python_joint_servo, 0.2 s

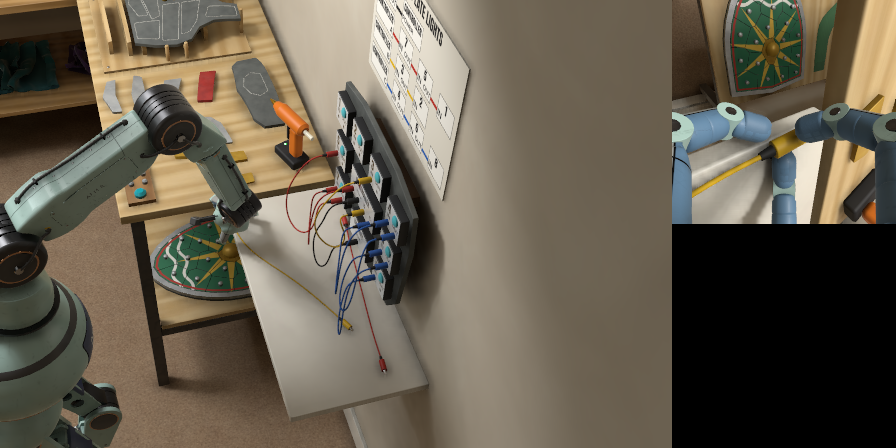R joints -15 52 104 79 34 -119, 454 274 801, 1 59 -81, 50 70 52, 21, tips 0 -19 132, 15 9 132, -16 10 131. Torso joints 304. Base. Camera 168 -1186 2425, 24 63 -74, 95 -31 5
arm.servo_j([-0.256, 0.913, 1.809, 1.382, 0.593, -2.080])
arm.gripper.move(0.021)
arm.move_thumb(0.000, -0.019, 0.132)
arm.move_index(0.015, 0.009, 0.132)
arm.move_middle(-0.016, 0.010, 0.131)
torso.move(0.304)
base.move(0.000, 0.000, 0.000)

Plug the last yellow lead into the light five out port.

arm.servo_j([-0.157, 1.020, 1.784, 1.572, 0.885, -2.354])
arm.gripper.move(0.022)
arm.move_middle(-0.018, 0.010, 0.133)
